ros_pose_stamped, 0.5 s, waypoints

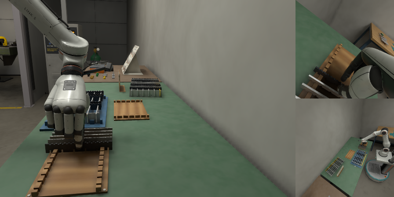R 498 -227 45, 0 1 -100, -19 -98 -1, 1, tips 21 50 177, 23 83 178, 9 62 106, -14 57 94, -30 55 84. Base. Camera 482 -863 344, 33 91 -26, 94 -34 2
pose: {position: {x: 0.4977, y: -0.2273, z: 0.0447}, orientation: {x: -0.995, y: 0.098, z: -0.002, w: 0.004}}
gripper: {position: 0.0010}
thumb: {thumb_x: 0.0211, thumb_y: 0.0500, thumb_z: 0.1766}
index: {index_x: 0.0229, index_y: 0.0830, index_z: 0.1784}
middle: {middle_x: 0.0088, middle_y: 0.0615, middle_z: 0.1059}
ring: {ring_x: -0.0142, ring_y: 0.0573, ring_z: 0.0938}
little: {little_x: -0.0304, little_y: 0.0551, little_z: 0.0844}
base: {forward: 0.0000, left: 0.0000, turn_left: 0.000}

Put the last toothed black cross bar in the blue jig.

pose: {position: {x: 0.4984, y: -0.2246, z: 0.0372}, orientation: {x: -0.995, y: 0.098, z: -0.002, w: 0.003}}
gripper: {position: 0.0003}
thumb: {thumb_x: 0.0211, thumb_y: 0.0515, thumb_z: 0.1766}
index: {index_x: 0.0229, index_y: 0.0756, index_z: 0.1785}
middle: {middle_x: 0.0088, middle_y: 0.0615, middle_z: 0.1060}
ring: {ring_x: -0.0143, ring_y: 0.0579, ring_z: 0.0930}
little: {little_x: -0.0307, little_y: 0.0559, little_z: 0.0836}
base: {forward: 0.0000, left: -0.0001, turn_left: 0.000}
